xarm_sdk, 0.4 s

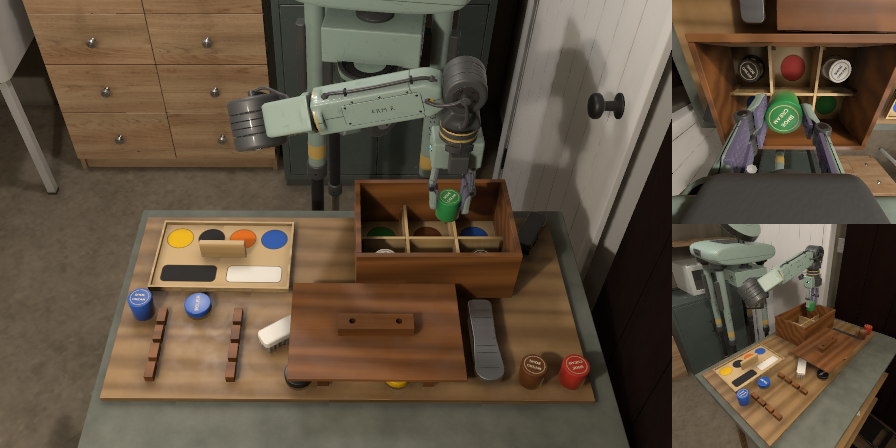R 517 182 189, 1 1 -100, 15 -99 0, 42. Base. Camera 1466 131 1097, -68 -11 -72, -15 99 -1
arm.set_servo_cartesian([516.6, 181.6, 188.7, -179.7, -0.5, 8.6])
arm.set_gripper_position(298)
base.move(0.0, 0.0, 0.0)

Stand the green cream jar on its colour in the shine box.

arm.set_servo_cartesian([484.8, 88.6, 161.8, -180.0, 0.0, 8.6])
arm.set_gripper_position(235)
